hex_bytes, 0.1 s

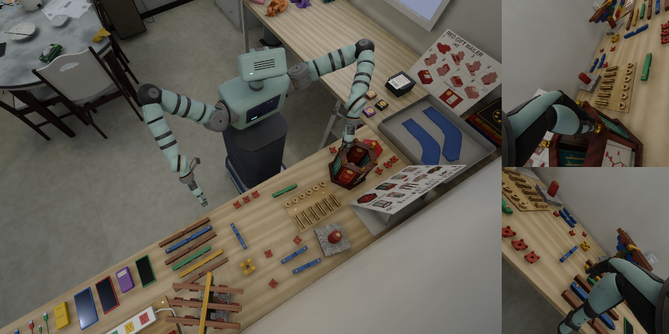R -281 1098 404, 0 100 0, 51 0 -86, 81, tips 13 -10 103, 18 89 104, 3 90 105. L 392 1039 622, 1 100 -1, 7 1 100, 0, tips 12 -37 105, 18 -44 106, 3 -39 105. Base. Camera 2052, -4 90 44, 100 4 0

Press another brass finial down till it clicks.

8008008008008008000008008008008008008008008008007FF7FF7FB800800800FFF800800800800800800800800800800800800
